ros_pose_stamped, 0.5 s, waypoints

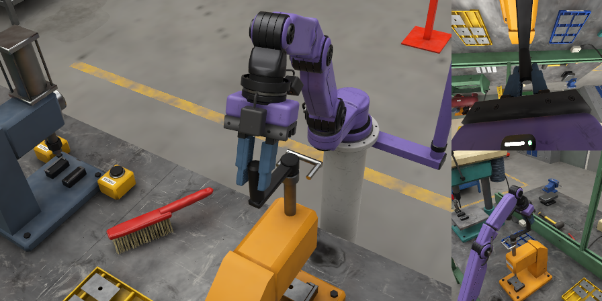R 579 101 483, 43 9 -90, -20 98 0, 23. Camera 1040 434 1051, -58 -47 -67, -57 81 -9
pose: {position: {x: 0.5785, y: 0.1014, z: 0.4827}, orientation: {x: -0.097, y: 0.970, z: 0.022, w: 0.223}}
gripper: {position: 0.0234}

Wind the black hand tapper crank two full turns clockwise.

pose: {position: {x: 0.5781, y: 0.1012, z: 0.4827}, orientation: {x: -0.098, y: 0.969, z: 0.022, w: 0.224}}
gripper: {position: 0.0559}
